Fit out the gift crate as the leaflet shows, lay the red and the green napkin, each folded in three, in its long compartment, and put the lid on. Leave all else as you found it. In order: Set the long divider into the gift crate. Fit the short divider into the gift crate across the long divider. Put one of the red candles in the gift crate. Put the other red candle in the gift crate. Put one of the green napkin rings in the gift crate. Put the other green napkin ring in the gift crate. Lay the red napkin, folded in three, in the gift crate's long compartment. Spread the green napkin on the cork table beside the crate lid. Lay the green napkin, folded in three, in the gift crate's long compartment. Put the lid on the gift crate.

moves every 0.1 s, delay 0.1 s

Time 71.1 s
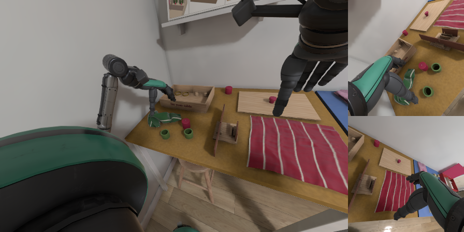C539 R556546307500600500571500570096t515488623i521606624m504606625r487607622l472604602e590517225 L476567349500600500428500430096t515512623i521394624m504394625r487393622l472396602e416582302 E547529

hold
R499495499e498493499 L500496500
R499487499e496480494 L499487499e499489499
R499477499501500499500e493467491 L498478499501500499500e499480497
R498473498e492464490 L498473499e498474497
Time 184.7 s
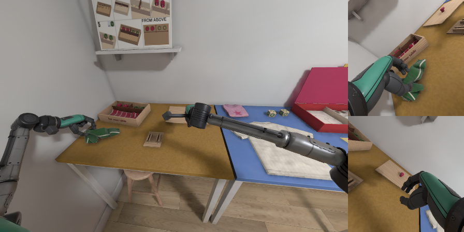C536 R515591359501595531504469595016t515531624i524562625m506562625r490540566l478539560e585552273 L384603362510597523459525412031t514476624i523430625m506430625r490460567l478461559e395587258 E514526

L501500500
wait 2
L499512497t501499500i500501500m500502500
L498524495t501497500i500500501m500501500r500499499
L498531494t501489498i500504499m500505498r500499498l500499499
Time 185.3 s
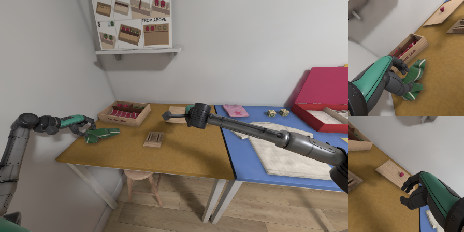C536 R514591359501595531504469595016t515531624i524562625m506562625r490540566l478539560e585552273 L383605362510597523459525412031t515476624i523430625m506430625r490460567l478461559e395588258 E514526

L498529495t500501500i500499500m500500501r500499500l500500501
L499525497t500494499i500504499m500504499r500500499l501500500
L499517499t500505501i500500501m500499501r500500501l501500501
L500508500t500503501m500499500
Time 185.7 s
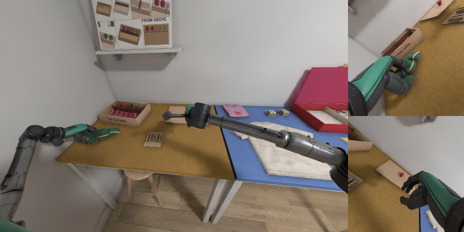C536 R514591359501595531504469595016t515531624i524562625m506562625r490540566l478539560e585552273 L383617360510597522459525412025t515472623i523431625m506433625r490459566l479461559e398591255 E514526

hold
hold
hold
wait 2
L501498500
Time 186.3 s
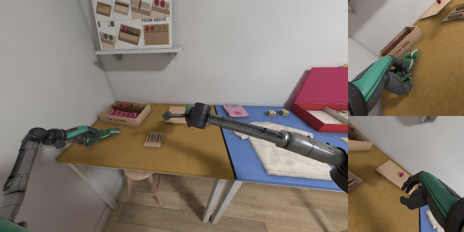C536 R514591359501595531504469595016t515531624i524562625m506562625r490540566l478539560e585552273 L383619360510597522459525412027t515474624i523432625m506432625r490459566l479461560e399592255 E514526

hold
L500499500
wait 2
Lt500495500i500505500m500504500
L501500501
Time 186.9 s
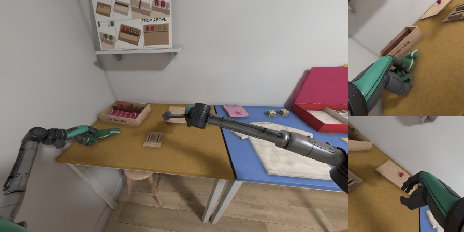C536 R514591359501595531504469595016t515531624i524562625m506562625r490540566l478539560e585552273 L383619360510597522459525412027t515474624i523432625m506432625r490459566l479461560e398592255 E514526

Li500506500m500504500
Lt500496500i500506500m500505500
L500499501t500497500i500506500
Lt500496500i500506500m500505500
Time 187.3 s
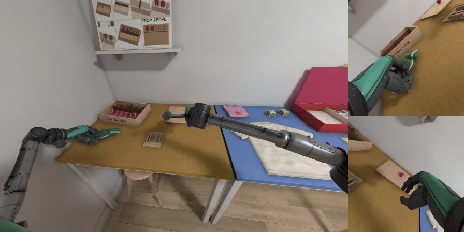C536 R514591359501595531504469595016t515531624i524562625m506562625r490540566l478539560e585552273 L383619360510597522459525412016t515469624i523438626m506437625r490459566l479461560e398592255 E514526

L500500501t500496500i500506500m500505500
L501500501t500496500i500506500m500505500
Lt500496500i500506499m500505500
L501499501t500496500i500507499m500505500
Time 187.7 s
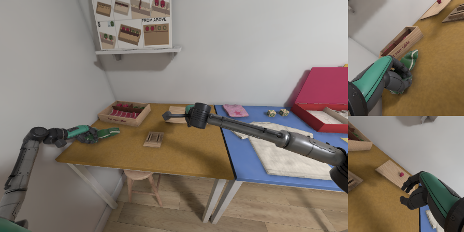C536 R514591359501595531504469595016t515531624i524562625m506562625r490540566l478539560e585552273 L383619361510597522459525412005t515465624i524446626m506443625r490459566l479461560e399592256 E514526

Lt500496500m500505500
Lt500496500i500504499m500505500
Lt500495500m500505500
L500498500t500493500m500505500
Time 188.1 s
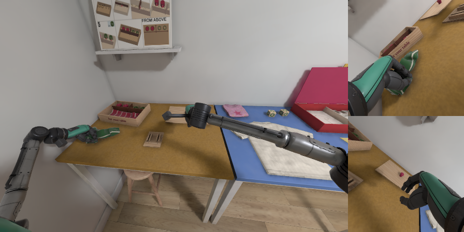C536 R514591359501595531504469595016t515531624i524562625m506562625r490540566l478539560e585552273 L383619361510597522459525412000t515462625i524451625m507448626r490459566l479461560e399591256 E514526

L500491499t500494499m500503499
L500483499t501486495i498505498m499507496r500500499l500500499
L500479499t502477490i496510496m498512493r500500497l500500497
L500477500t504470486i495513494m498515491
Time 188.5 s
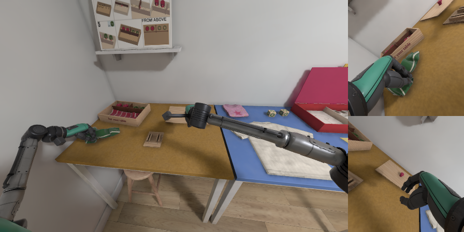C536 R514591359501595531504469595016t515531624i524562625m506562625r490540566l478539560e585552273 L383615361510597523459525412000t515461626i524452625m507449627r490459566l479461559e398591256 E514526

L500476500r500500497
L500477500t504471487r500500497l501500498e497495506
L500479500l501499498
L500482500r500500497l501499498
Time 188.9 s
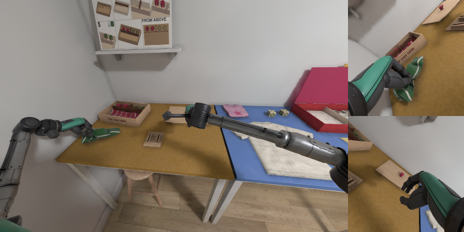C536 R514591359501595531504469595016t515531624i524562625m506562625r490540566l478539560e585552273 L383606361510597522459525412000t514460625i523454624m505451626r490459562l479461556e396589257 E514526

L500489499r500500497l500500498
Ll500500498
Lr500499497l500500498
Ll500499498
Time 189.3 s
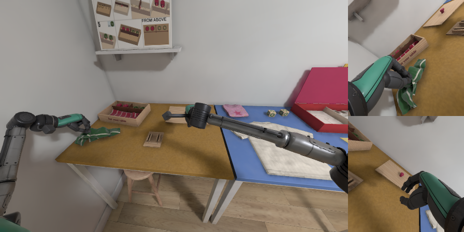C536 R514591359501595531504469595016t515531624i524562625m506562625r490540566l478539560e585552274 L383601361510597523459525412000t514460625i523453624m505451626r490460559l479460554e395587258 E514526

hold
Lr499499499
Lr499499499l500499499
hold
Lr500499499
R502499499 L501498501
R509497495502498500500 L504488504500501500500
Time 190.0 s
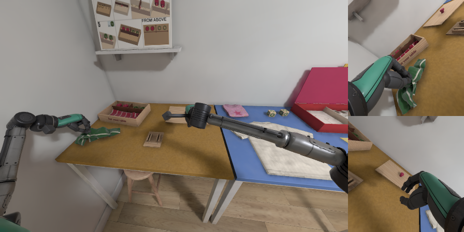C536 R514591359501595531504469595016t515531624i524562625m506562625r490540566l478539560e585552273 L383601361510597522459525412000t514460625i523454624m505451626r490458556l478458551e395587258 E514526

R519495490504495501500 L507476509
R532491483506492502500 L511462513502502499500
R543488478508489502500e552497460 L514453517
R549487475510487502500e554494450 L516449518502502498500
